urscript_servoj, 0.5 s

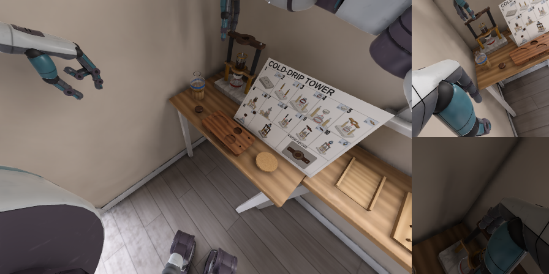R joints 129 4 -85 67 62 -80 63, 903 186 322, -1 1 -100, 100 1 -1, 95, tips 21 0 153, 30 115 155, 6 116 154. L joints -6 62 69 136 92 -89 3, 420 479 293, 0 0 -100, -94 35 0, 22, tips 21 -29 154, 22 -87 155, 9 -55 93. Torso joints 377. Base. Camera 220 25 554, 52 19 -83, 35 -94 0
servoj([2.2432, 0.0765, -1.4860, 1.1656, 1.0857, -1.3974, 1.1003]) # right
rq_move(51) # right
set_thumb([0.021, 0.000, 0.153]) # right
set_index([0.030, 0.115, 0.155]) # right
set_middle([0.006, 0.116, 0.154]) # right
servoj([-0.0977, 1.0837, 1.2114, 2.3695, 1.6091, -1.5447, 0.0456]) # left
rq_move(209) # left
set_thumb([0.021, -0.029, 0.154]) # left
set_index([0.022, -0.087, 0.155]) # left
set_middle([0.009, -0.055, 0.093]) # left
set_torso([0.377])
set_base([0.000, 0.000, 0.0000])

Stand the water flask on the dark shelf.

servoj([2.1750, 0.0629, -1.4596, 1.2453, 1.1339, -1.2439, 0.8481]) # right
set_thumb([0.021, -0.001, 0.153]) # right
set_middle([0.006, 0.115, 0.154]) # right
servoj([-0.1017, 1.0803, 1.2047, 2.3705, 1.6032, -1.5409, 0.0431]) # left
set_thumb([0.022, -0.029, 0.154]) # left
set_index([0.023, -0.086, 0.155]) # left
set_torso([0.380])
set_base([0.000, 0.000, -0.0005])
